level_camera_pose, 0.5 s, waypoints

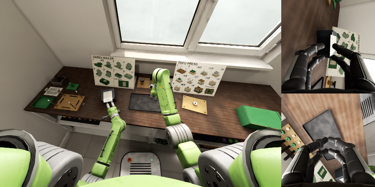R 112 625 415, 0 99 11, -51 9 -86, 0, tips 18 -7 146, 18 6 146, -18 6 146, -18 -7 146. L -258 720 405, -47 33 82, -8 -94 33, 20, tips 19 18 146, 18 -18 146, -18 -17 147, -18 18 147. Base. Head 0 54. Camera 800, 0 81 59, 100 0 0
R528656354500599511449509414000t500500500i500500500m500500500r500500500 L436680351453533582492406533020t500500500i500500500m500500500r500500500 B500500500 E500500

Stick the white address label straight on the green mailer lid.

Rt500503499i500496498m500496498r500503498 L431680359
